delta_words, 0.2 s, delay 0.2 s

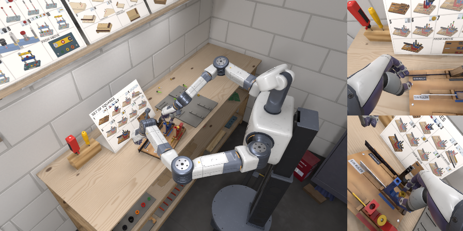R -46 1151 1121, 0 100 -3, -98 1 18, 6, tips 15 31 124, 16 60 125, 7 45 63, -10 43 56, -22 42 51. L -185 1105 949, 27 91 32, 96 -24 -11, 18, tips 15 -31 124, 21 -64 125, 4 -63 125, -12 -64 122, -27 -66 110. Base. Camera 1253, 0 70 72, 100 1 0

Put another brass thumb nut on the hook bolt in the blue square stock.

R down 3 cw 11 close 6t501510497i502488496m500500500r500500500l501499501 L right 0 open 1t500500500i500499500l500500500 B500500500
